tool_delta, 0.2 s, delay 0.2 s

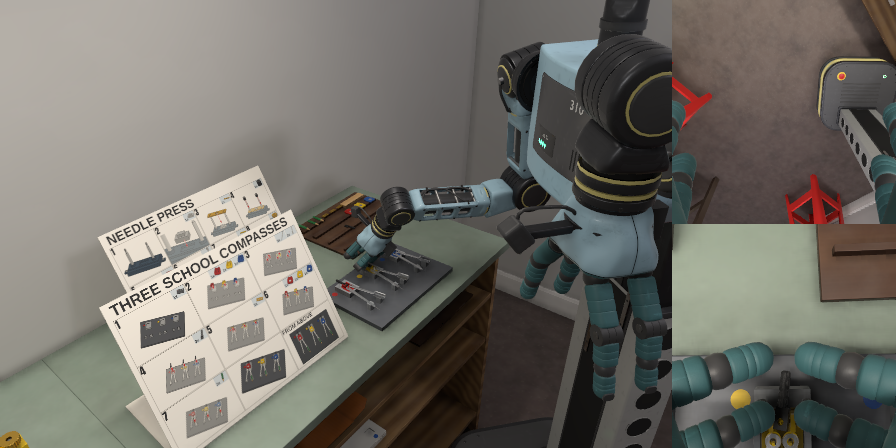R 25 778 1142, -38 86 33, 67 0 75, 10, tips 19 -13 109, 19 13 109, -19 13 109, -19 -13 109. L 209 346 386, 0 100 0, -17 0 99, 112, tips 19 66 131, 19 -66 131, -19 -66 131, -19 66 131. Base. Camera 814, -2 51 86, 100 5 0

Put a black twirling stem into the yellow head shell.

R512502503487499500503t500498500i500501500m500501500r500498500 L500500500500500500500 B500500500
